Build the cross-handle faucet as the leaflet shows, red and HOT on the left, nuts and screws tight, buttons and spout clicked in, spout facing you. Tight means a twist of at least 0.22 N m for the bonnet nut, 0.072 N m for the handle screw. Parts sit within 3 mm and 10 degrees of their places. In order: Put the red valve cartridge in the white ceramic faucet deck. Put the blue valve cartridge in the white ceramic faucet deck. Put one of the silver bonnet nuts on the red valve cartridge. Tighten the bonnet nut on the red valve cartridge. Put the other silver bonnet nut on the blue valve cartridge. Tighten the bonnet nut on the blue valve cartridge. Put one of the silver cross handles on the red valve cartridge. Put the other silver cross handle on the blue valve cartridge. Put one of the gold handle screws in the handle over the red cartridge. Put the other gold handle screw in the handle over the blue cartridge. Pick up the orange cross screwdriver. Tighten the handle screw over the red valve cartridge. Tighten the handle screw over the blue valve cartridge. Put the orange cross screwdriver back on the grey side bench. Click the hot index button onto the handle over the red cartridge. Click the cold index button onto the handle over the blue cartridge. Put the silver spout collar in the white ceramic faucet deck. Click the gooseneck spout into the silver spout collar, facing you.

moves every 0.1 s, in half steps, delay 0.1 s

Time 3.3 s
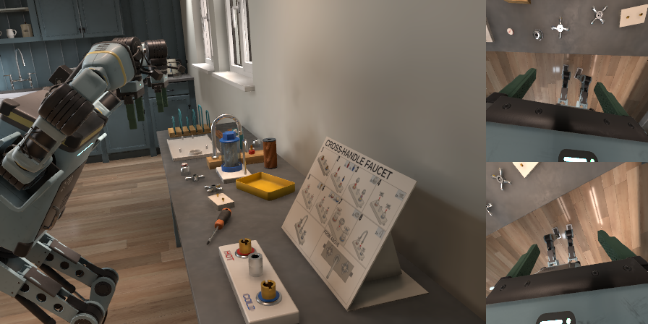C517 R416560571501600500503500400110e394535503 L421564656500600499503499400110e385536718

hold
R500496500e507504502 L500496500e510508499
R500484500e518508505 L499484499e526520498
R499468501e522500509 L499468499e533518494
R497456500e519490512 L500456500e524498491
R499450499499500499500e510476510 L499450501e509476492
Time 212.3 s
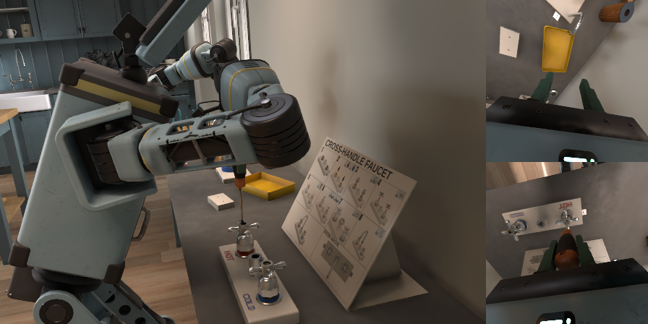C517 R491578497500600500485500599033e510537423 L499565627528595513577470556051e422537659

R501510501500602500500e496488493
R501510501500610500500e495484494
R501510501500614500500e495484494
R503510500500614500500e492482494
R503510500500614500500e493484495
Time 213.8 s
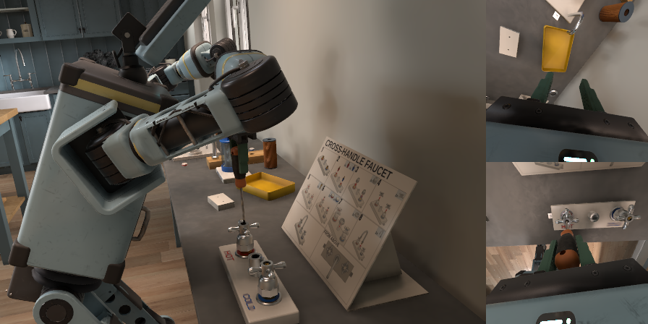C517 R492578497500600501519501402033e504522420 L499566627528595513577470556051e423537659

R499510499500614500500e489478500
R499510499500612500500e487476498
R499510499500612500500e489480500
R500510500500612500500e489478502
R500510500500594500500e491482503
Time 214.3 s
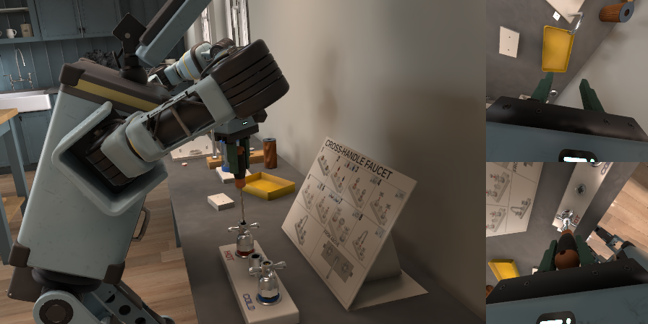C517 R492578497500600501424500435033e500515420 L499565627528595513577470556051e423537659

R500510500500570500500e493486501
R500510500500542500500
hold
hold
hold
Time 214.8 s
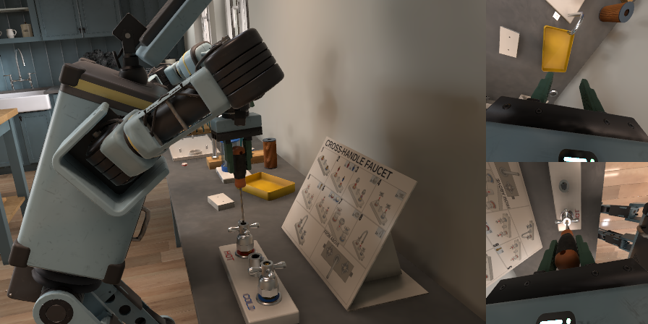C517 R492578497500600500407500464033e499513420 L499565627528595513577470556051e423537659

R501500499
R501492499
R500490500500490500500
R500494500500472500500
R500500500500436500500
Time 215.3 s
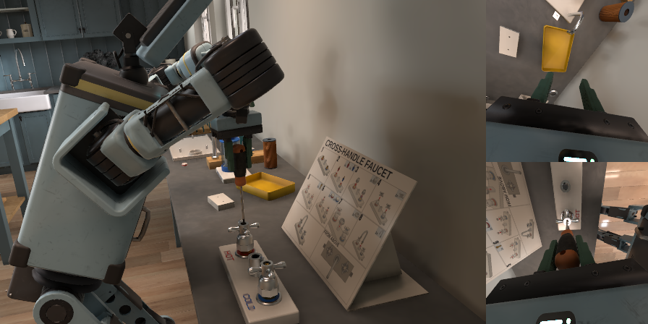C517 R492577497500600500411500455033e499513420 L499565627528595513577470556051e423537659

R501500501500404500500e513520499
R501500501500390500500
R501500501500388500500
R500502500500386500500e514528501
R501500501500386500500
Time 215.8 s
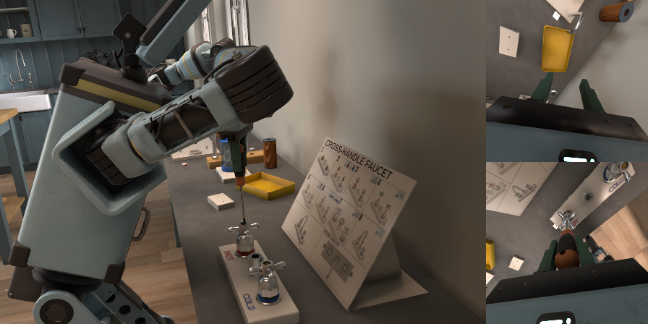C517 R492577497500600501490501400033e503520420 L499565627528595513577470556051e423537659

R501500501500386500500e511522503
R499500501500386500500
R499500501500386500500
R499500501500386500500e511522506
R500500503500388500500
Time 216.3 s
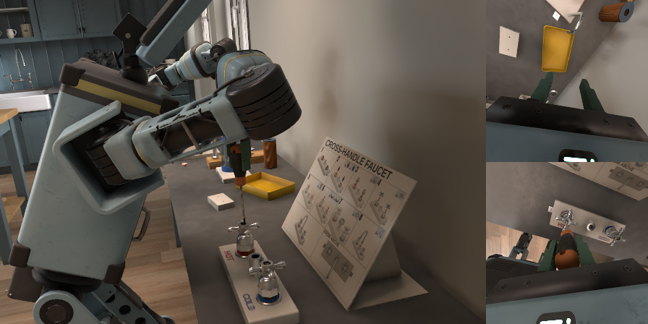C517 R492577497500600501584500445033e506527421 L499565627528595513577470556051e423537659

R499500501500388500500
R499502501500386500500e508520503
R500502500500386500500
R499500499500386500500
R499498499500386500500e508520503
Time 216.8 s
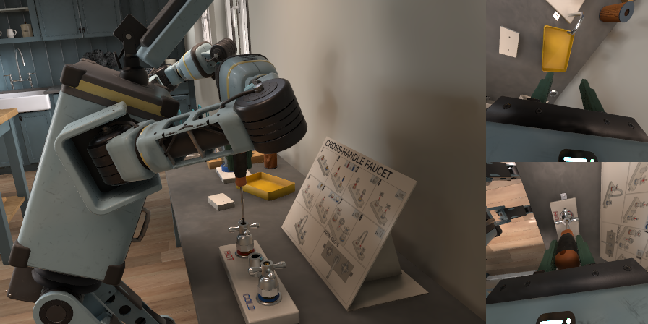C517 R492577497500600500588500548033e509534422 L499565627528595513577470556051e423538659

R497500500500386500500
R499500501500386500500
R499502499500386500500e507524505
R499500499501390501500
R500500500500412500500
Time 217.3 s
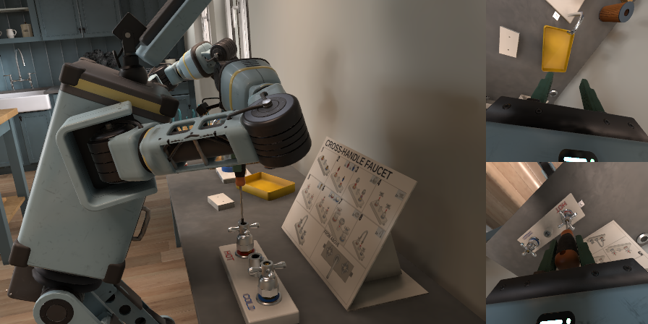C517 R491577497500600500499500600033e511540424 L499565627528595513577470556051e422537659

R500500500500436500500
R500500500500460500500e500500494
R500502500500480500500e497490491
R500508500500492500500e496488493
R500514500500502500500e496490493
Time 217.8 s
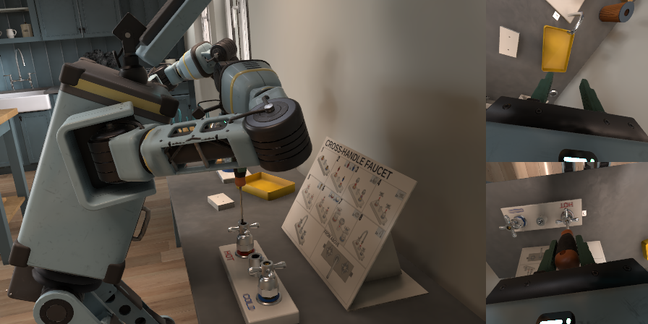C517 R491578497500600500465500594033e511540424 L499565627528595513577470556051e422537659

R500510500500528500500
R500510500500556500500
R501510501500582500500
R501510501500602500500e495484494
R501510501500610500500e493480493
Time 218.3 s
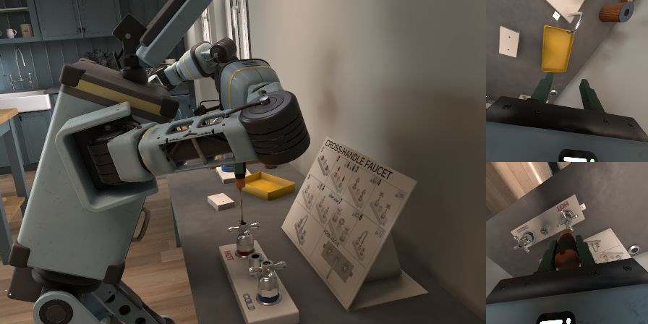C517 R491578497500600500522500597033e510536423 L499565627528595513577470556051e423537659

R501510501500612500500e493484493
R501510501500614500500e493484493
R503510500500614500500e492482491
R503510500500612500500e492482494
R501510499499612499500e493482495
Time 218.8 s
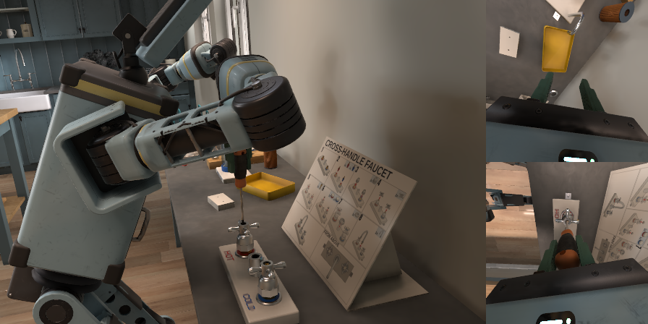C517 R492578498499600500596501529033e508530421 L499565627528595513577470556051e423537659

R501510499499608499500e497494497
R501510499500606500500e496496496
R501510499500608500500e494490497
R503510497499610499500e493484498
R503510497497612500500e493482495
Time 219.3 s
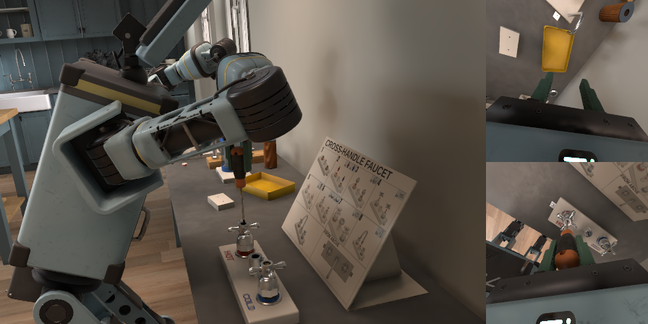C517 R492578497500600501575501434033e506526420 L499565627528595513577470556051e422537659

R500510497499614501500e492482497
R500510497497612500500e492478497
R500510497497612500500e493482498
R500510497499598501500e492484500
R499510496499576501500e492484500
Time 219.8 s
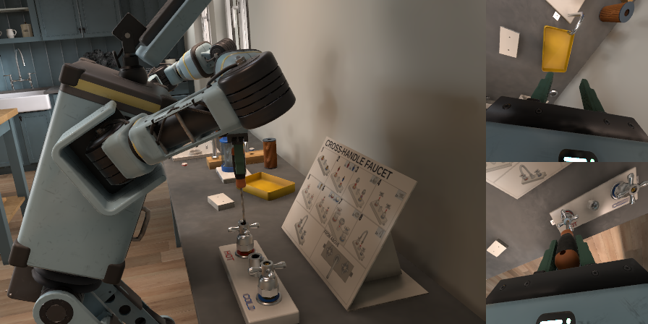C517 R492578497500600501483501401033e503520420 L499565627528595513577470556051e423537659

R499510496497558500500
R500510497497544500500
R500510497497526500500
R500510497497512500500
hold
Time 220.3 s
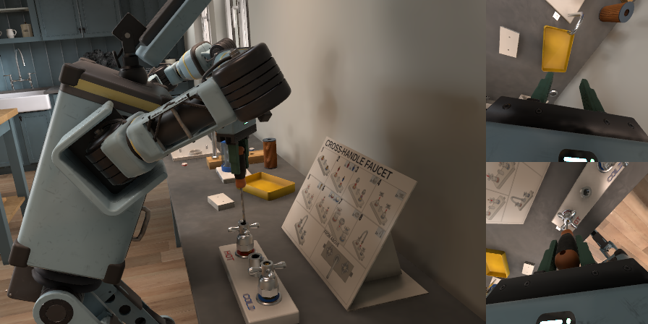C517 R492578497500600502451502413033e502518419 L499565627528595513577470556051e423537659

hold
R500488497
R500466497499496501500
R500458497499476501500
R500464497500454500500
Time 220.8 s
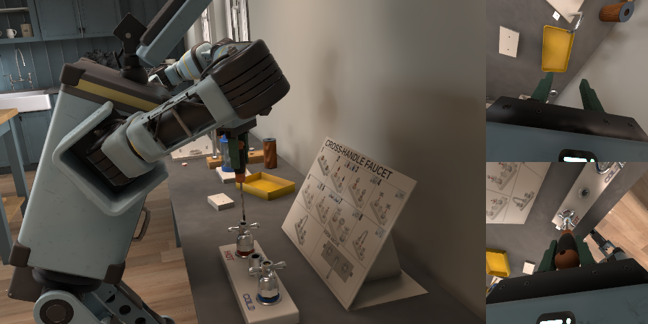C517 R492573496500600501458500409033e501516419 L499565627528595513577470556051e423537659

R502468496500434500500
R502472493500420500500e502508496
R502478490500414500500e502510496
R503482492500412500500e504512496
R503486492500412500500e506516497
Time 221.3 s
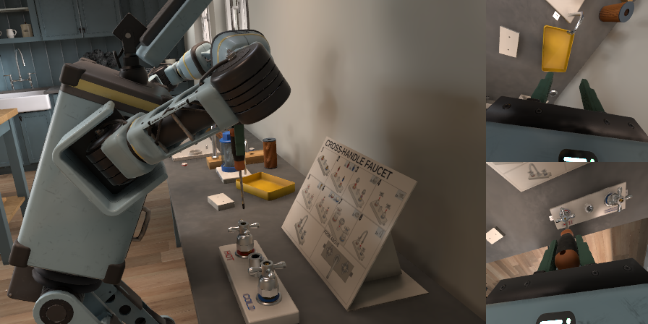C517 R492565495500600501531501405033e501519418 L499565627528595513577470556051e423537659

R502488490500414500500e506518497
R500492492500414500500e507520496
R500492492500412500500e507518499
R502494490500412500500e507520499
R503494492500414500500e509522497
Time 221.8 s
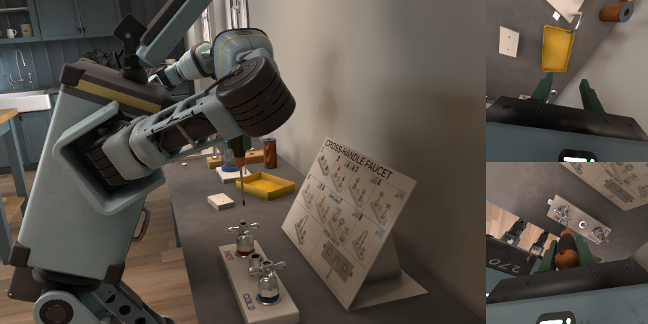C517 R493563492500600500591500459033e503524417 L499565627528595513577470556051e423537659

R503496492500414500500e507520496
R502498490500414500500
R502500490500412500500
R502500490500412500500e499508493
R502500490500414500500e493498490
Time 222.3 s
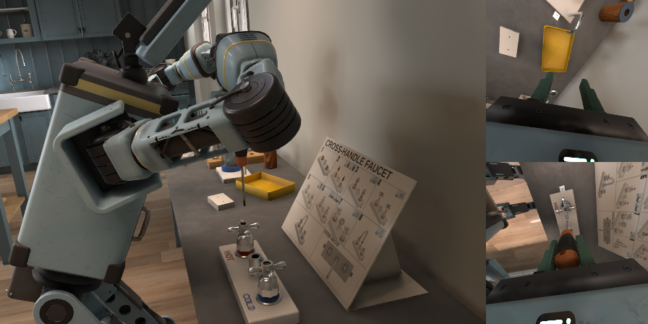C517 R494562490500600500592500540033e504529416 L499565627528595513577470556051e422537659

R500502492500414500500e500510494
R500504492500412500500e497506491
R503506492500412500500e496506487
R502506490500414500500e499512493
R500508492500414500500e496506490
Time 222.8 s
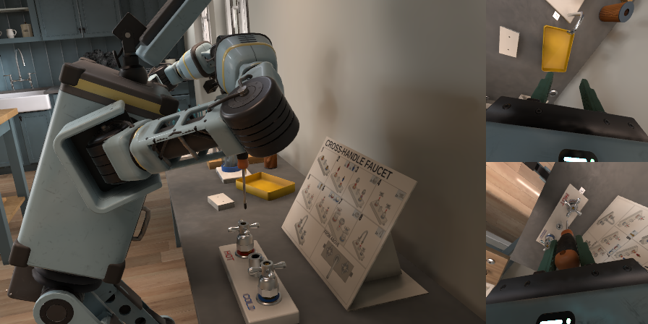C517 R494564487500600500533500594033e504532414 L499565627528595513577470556051e423537659

R502512493501416501500e495506488
R502514493501424501500e497512491
R500518494500446500500
R500516497500468500500
R501510499500486500500
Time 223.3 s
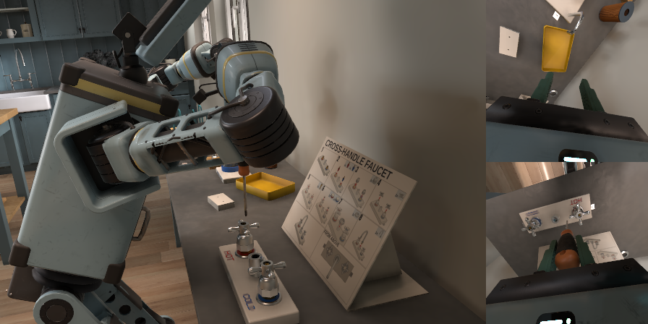C517 R494568485500600500474500597033e503535412 L499565627528595513577470556051e422537659

hold
hold
R499500501
R498502504
R495508518
R494514535
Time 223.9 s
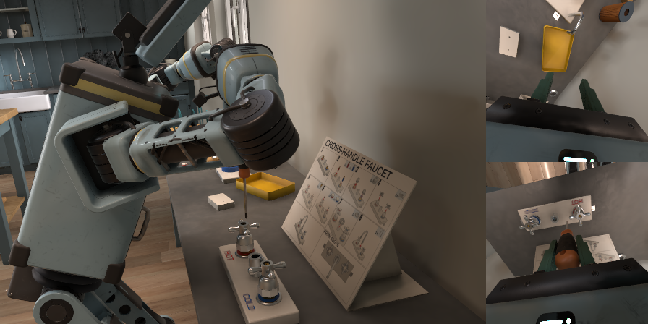C517 R494568486500600500473500596033e505535413 L499565627528595513577470556051e422537659

R491518546
R491520549
R493522537
R496524520
R497524508
